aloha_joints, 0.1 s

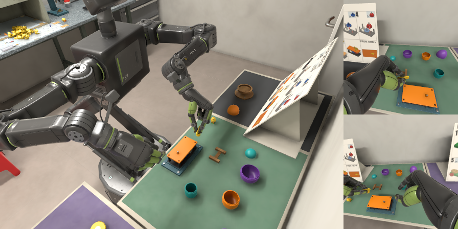R joints 81 96 -67 118 -81 48 -123, 441 -345 155, 21 65 -72, 94 -33 -2, 5, tips 15 32 124, 16 61 126, 6 43 74, -10 40 66, -22 39 59. L joints 96 2 -88 95 50 -79 126, 494 -172 105, 15 -53 -83, -96 -29 0, 0, tips 15 -37 124, 17 -51 125, 7 -45 63, -10 -43 56, -22 -42 51. Torso joints 259. Camera 709 -695 683, -39 64 -67, 88 47 -6
[1.679, 0.029, -1.543, 1.653, 0.866, -1.372, 2.196, 0.00, 0.015, -0.037, 0.124, 0.017, -0.051, 0.125, 0.007, -0.045, 0.063, -0.010, -0.043, 0.056, -0.022, -0.042, 0.051, 1.412, 1.684, -1.171, 2.058, -1.415, 0.834, -2.155, 0.06, 0.015, 0.032, 0.124, 0.016, 0.061, 0.126, 0.006, 0.043, 0.074, -0.010, 0.040, 0.066, -0.022, 0.039, 0.059, 0.259]

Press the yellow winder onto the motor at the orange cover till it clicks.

[1.657, -0.029, -1.524, 1.609, 0.873, -1.288, 2.101, 0.00, 0.016, -0.048, 0.121, 0.019, -0.040, 0.121, 0.007, -0.045, 0.063, -0.010, -0.043, 0.056, -0.021, -0.041, 0.051, 1.412, 1.684, -1.171, 2.058, -1.416, 0.834, -2.154, 0.06, 0.015, 0.032, 0.124, 0.016, 0.061, 0.125, 0.006, 0.043, 0.074, -0.010, 0.041, 0.065, -0.021, 0.039, 0.059, 0.259]
